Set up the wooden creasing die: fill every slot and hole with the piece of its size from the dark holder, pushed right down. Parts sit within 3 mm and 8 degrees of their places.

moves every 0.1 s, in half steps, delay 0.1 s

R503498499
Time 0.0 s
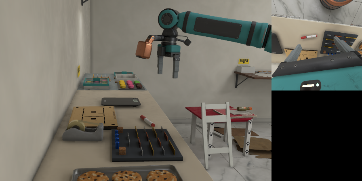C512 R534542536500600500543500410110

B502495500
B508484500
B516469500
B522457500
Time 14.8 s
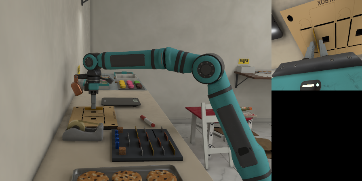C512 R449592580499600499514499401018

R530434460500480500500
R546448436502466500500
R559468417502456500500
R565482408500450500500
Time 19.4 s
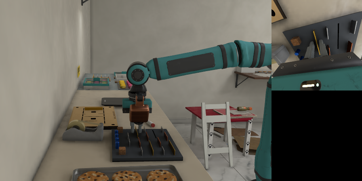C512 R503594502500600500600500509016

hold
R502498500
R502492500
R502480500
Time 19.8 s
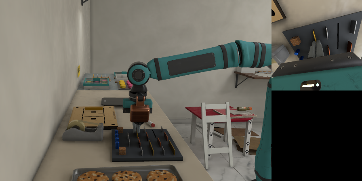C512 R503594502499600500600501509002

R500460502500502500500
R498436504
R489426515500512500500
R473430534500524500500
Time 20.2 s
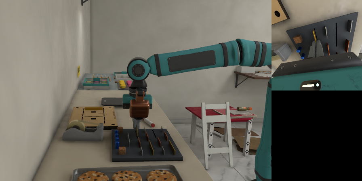C512 R502588502499600500600501508002

R458446553500538500500
R447466566500546500500
R441482574500550500500
R437490577500552500500
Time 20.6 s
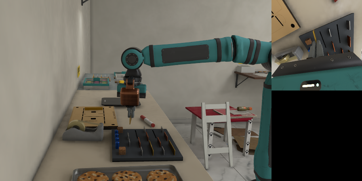C512 R496580510500600500599500489002

R437494580500554500500
R437496579500554500500
R437498579500554500500
R438496579501552502500
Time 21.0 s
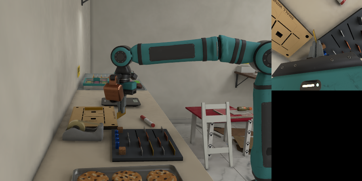C512 R486580522500600499592500462002

R437496579503552501500
R437498580503552501500
R436498579501552502500
R437498579500552500500
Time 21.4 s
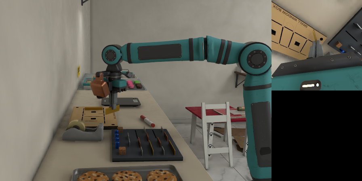C512 R476580534500600500578500437002

R438496578500552500500
R437496579500554500500
R437498578502554501500
R437498577502554501500
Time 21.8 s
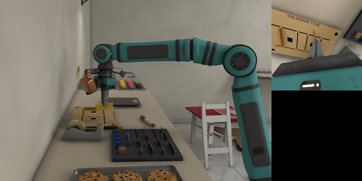C512 R465580546500600499557499418002

R440500575502552501500
R444504570500552500500
R452510562500550500500
R463518548500544500500
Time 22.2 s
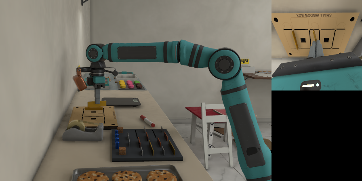C512 R456580558500600500532500405002

R474524532502534501500
R487528520
R494522509
R502512502500504502500
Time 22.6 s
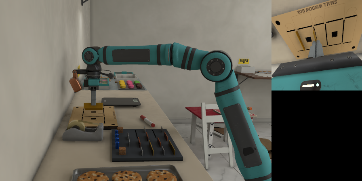C512 R451584563500600500515500401002

hold
R502500498
R502498498500500500500
hold
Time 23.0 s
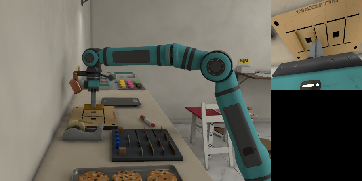C512 R451586564499600500513500401002

hold
R504506499
R506514499
R506524501
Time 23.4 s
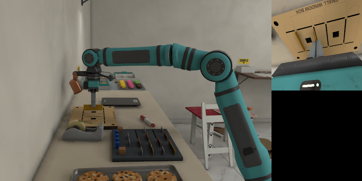C512 R451587563500600500513500401002

R504526501
R502528500
R502530498
R502530498
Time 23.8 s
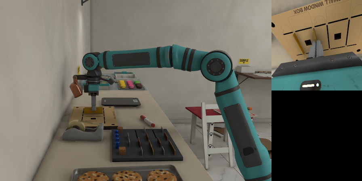C512 R452591564500600500513500401002

R502530498
R502538498
R502544498
hold
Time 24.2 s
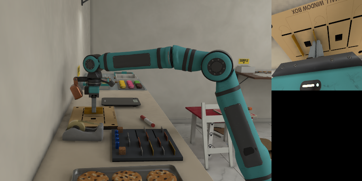C512 R452593564499600500513500401002

R500532500
R502512500
R502496500
R502492498
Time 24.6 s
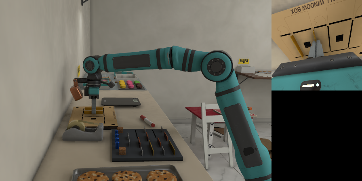C512 R452594564499600500513500401002

hold
hold
hold
R502492498500500500516
hold
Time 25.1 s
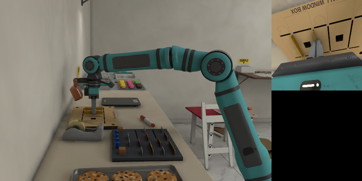C512 R452594564499600500513500401002

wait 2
R502494500
R502486500
R504472499
R509450491500496500500
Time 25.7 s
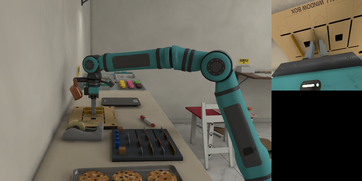C512 R451593564499600500513500401018

R517432476500492500500
R536432446500480500500
R555448417500466500500
R569470396500456500500
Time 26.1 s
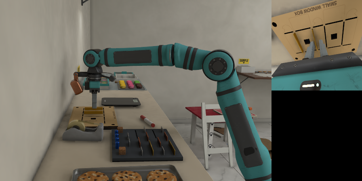C512 R453585561499600500517500401018

R577484384500450500500
R578492381500448500500
R580496380500448500500
R580498380500448500500
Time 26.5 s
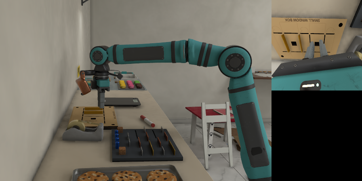C512 R464582544500600500541500409018

R580498380500448500500
R581498378500448500500
R581496379500448500500
R581496380498448499500
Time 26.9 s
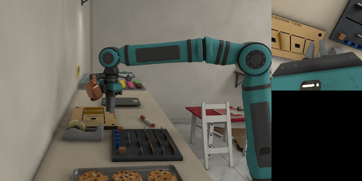C512 R476582526499600500565501424018

R580496380499448499500
R580498380499448499500
R581498379500448500500
R580498379500448500500
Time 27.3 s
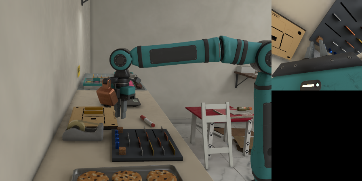C512 R488582507500600500583500444018

R578498379498448501500
R580496380497448499500
R579498380497450499500
R578498383499450498500
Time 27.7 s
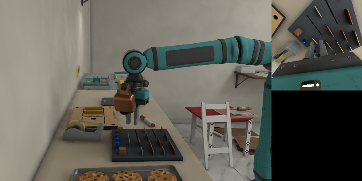C512 R500582489499600501595501470018

R573502387500450500500
R562510404500452500500
R552518422498458500500
R534522449498472500500
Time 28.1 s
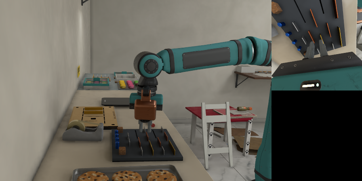C512 R511583471500600501600500496018

R519526472498484500500
hold
hold
R502502500
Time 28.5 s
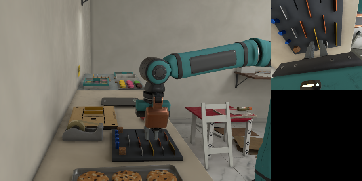C512 R515586465499600500600501509018

hold
hold
hold
R502512500
R502526500
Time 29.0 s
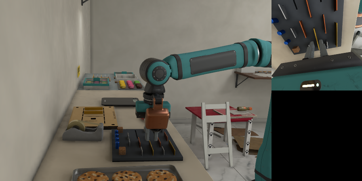C512 R515587465499600500600500509018

R502536500
R502536502
R502528502
R502520502
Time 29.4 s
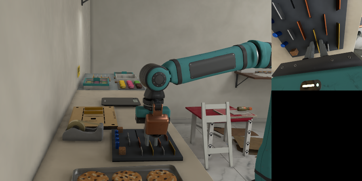C512 R515592465500600500600500509018

hold
hold
hold
R500498500500500500482
hold
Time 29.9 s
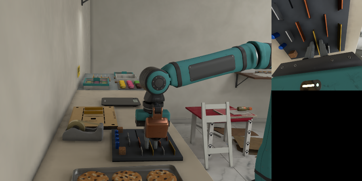C512 R515594465500600500600500509018

hold
R502498500
R502496500
R502488500
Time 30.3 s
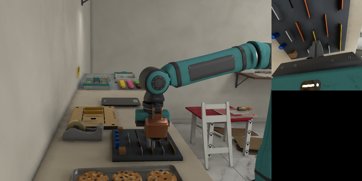C512 R515594465500600500600500509002

R502472500
R502446500
R500420504500502500500
R491400515500512500500
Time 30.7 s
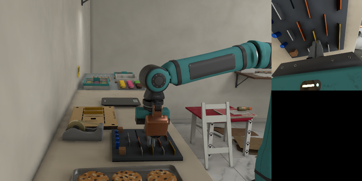C512 R515591465500600500600500509002

R479390532500522500500
R461406557500534500500
R446430582500542500500
R432458598500548500500
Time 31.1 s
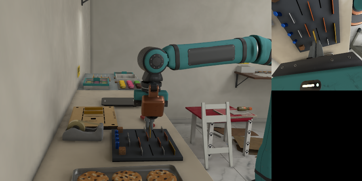C512 R512576469500600500600500500002

R426476608500550500500
R425488612502552500500
R424494612502552500500
R422498614502552499500
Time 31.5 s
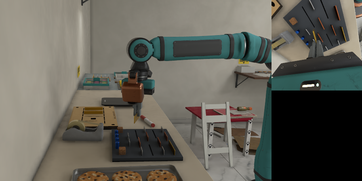C512 R501571484500600499597500474002

R422498613503552501500
R422498613501552502500
R423498613501552502500
R422498612501552502500
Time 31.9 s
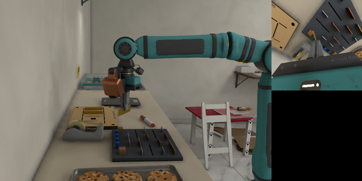C512 R489571501500600500586500449002

R424498611501550502500
R423498611503550500500
R424498612501550499500
R422498611500552500500
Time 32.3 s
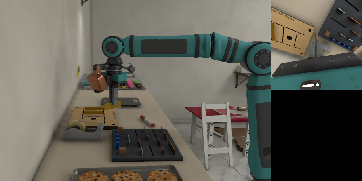C512 R477571519500600499569500427002

R424500611500552500500
R425504609502552501500
R427512608502550501500
R432528600502550501500
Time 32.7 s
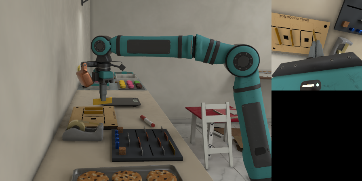C512 R465571536500600499546499411002

R440546587502550501500
R456560563502542501500
R472566540502530501500
R488558520
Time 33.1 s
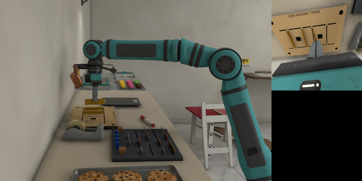C512 R454577550500600500521500402002

R497542508500508500500
R502524502
hold
hold
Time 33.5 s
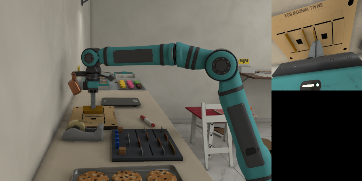C512 R453585553500600500514500401002

hold
R502496498
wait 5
R502496498
hold
hold
R504506499
R506516499
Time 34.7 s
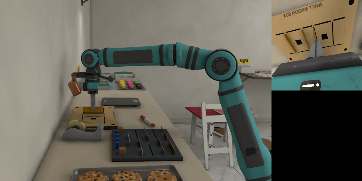C512 R452586553500600500514500401002

R506524499
R506528499
R504530499
R502530498
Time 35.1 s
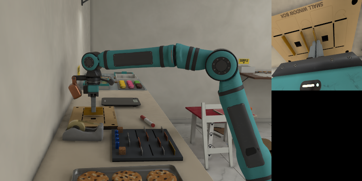C512 R453590553501600500514500401002

R502528498
R502530498
R502536498
R502542498
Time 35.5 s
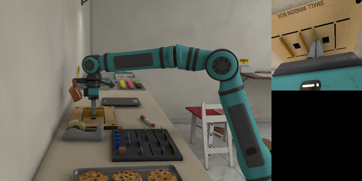C512 R453593553500600500514500401002

R502540498
R502532498
R502510498
R502494498
R502492498
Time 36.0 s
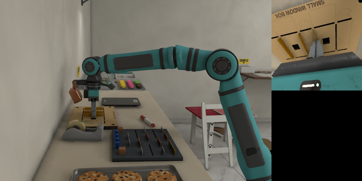C512 R453594553500600500514500401002

R502490498
hold
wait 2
R502490498500500500516
hold
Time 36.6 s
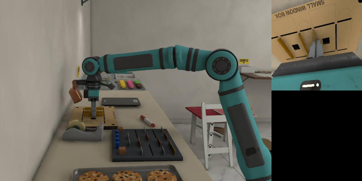C512 R453594553500600500514500401002

hold
hold
R502492498
R502482498
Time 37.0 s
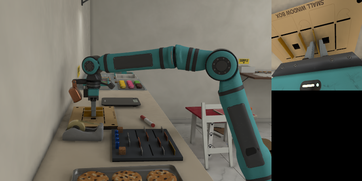C512 R453594553500600500514500401018

R507462495500498500500
R514438488500496500500
R533430468500486500500
R557438442500472500500
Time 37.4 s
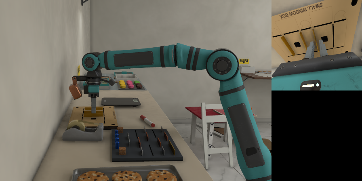C512 R454588552500600500515500401018

R580458417500460500500
R593478402500452500500
R599490397500450500500
R600496394500448500500
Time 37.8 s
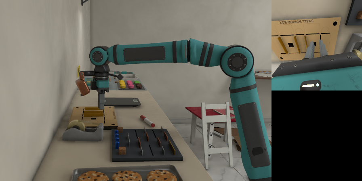C512 R465582540500600500534500406018

R599496395500448500500
R598496395500448500500
R601496394500448500500
R601498394500448500500
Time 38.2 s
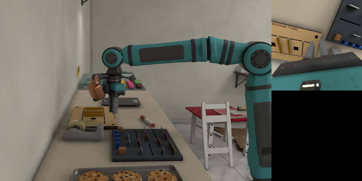C512 R480582524500600501559501419018

R601498394498448499500
R601498395499448499500
R601498395499450499500
R601498396500448500500
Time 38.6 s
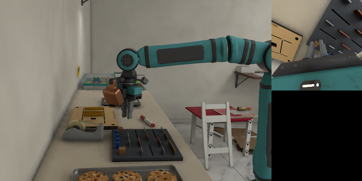C512 R495582507500600501579500439018

R599498394498448501500
R599498394498448501500
R600498393497448499500
R600498395499448498500
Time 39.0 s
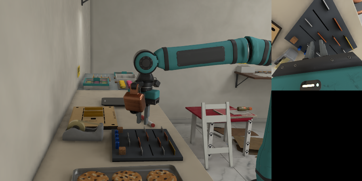C512 R510582491499600501593501463018

R599498397499448498500
R594500399500448500500
R585504409498452500500
R575514423498456500500
